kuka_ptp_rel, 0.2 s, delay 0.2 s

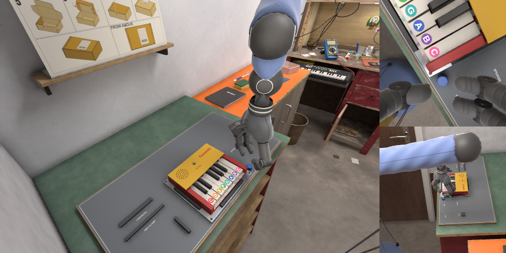R joints 107 34 -127 125 -60 -3 -126, 584 -163 67, -1 0 -100, 53 -85 -1, 26, tips 0 -25 158, 15 23 160, -15 23 160. Torso joints 720. Camera 629 293 524, 25 -75 -60, -96 -29 -4

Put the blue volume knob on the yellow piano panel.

PTP_REL {A1 -0.85, A2 0.17, A3 0.49, A4 -0.11, A5 -0.45, A6 -0.46, A7 -1.70}
GRIP(26.5)
